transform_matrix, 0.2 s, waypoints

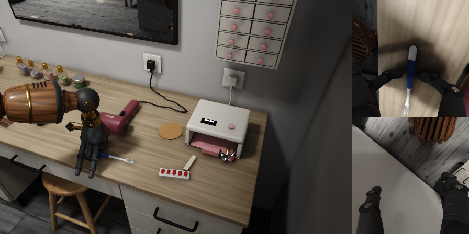R 348 -237 786, 0 0 -100, 0 100 0, 126, tips 0 -75 145, 23 74 147, 0 74 147, -23 74 147. L 379 602 782, -4 -5 -100, 63 78 -7, 29, tips 0 24 128, 23 -102 129, 0 -22 131, -23 -99 132. Camera 380 -65 1492, 30 69 -66, 91 -41 0
right matrix: -1.000 0.000 -0.001 0.348 0.000 1.000 0.000 -0.237 0.001 0.000 -1.000 0.786; gripper: 0.126; thumb: 0.000 -0.075 0.145; index: 0.023 0.074 0.147; middle: 0.000 0.074 0.147; ring: -0.023 0.074 0.147
left matrix: -0.779 0.626 -0.040 0.379 0.627 0.777 -0.053 0.602 -0.002 -0.066 -0.998 0.782; gripper: 0.029; thumb: 0.000 0.024 0.128; index: 0.023 -0.102 0.129; middle: 0.000 -0.022 0.131; ring: -0.023 -0.099 0.132

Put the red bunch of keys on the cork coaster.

right matrix: -1.000 0.000 -0.001 0.348 0.000 1.000 -0.001 -0.237 0.001 -0.001 -1.000 0.786
left matrix: -0.779 0.626 -0.040 0.379 0.627 0.777 -0.053 0.601 -0.002 -0.066 -0.998 0.790; gripper: 0.041; thumb: 0.000 0.031 0.129; middle: 0.000 -0.029 0.131; ring: -0.023 -0.102 0.129
